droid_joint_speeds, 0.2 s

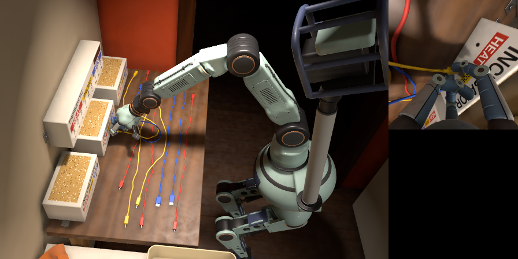R joints 0 20 99 -5 14 7, 618 -3 35, 56 -2 -83, 82 -4 56, 17, tips 0 28 102, 11 -2 141, -11 -1 141. Torso joints 148. Base. Camera 346 938 1129, -2 -67 -74, -100 -5 7

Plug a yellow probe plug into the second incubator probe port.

[-0.01, 0.05, -0.10, -0.05, 0.06, 0.07, 0.86, 0.000, 0.000, 0.000, 0.000, 0.000, 0.000, 0.000, 0.000, 0.000, 0.000, 0.000, 0.000, 0.00]
